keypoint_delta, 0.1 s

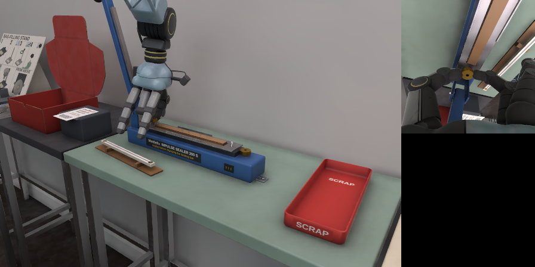R -141 307 928, -10 99 3, -35 -1 -94, 19, tips 0 -24 157, 30 117 163, 0 19 159, -30 118 163. Base. Camera 382, 0 35 94, 100 0 0

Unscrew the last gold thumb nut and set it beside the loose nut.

R501490501490500485506500511t500507497i500492506m500491495r500492506 B500500500
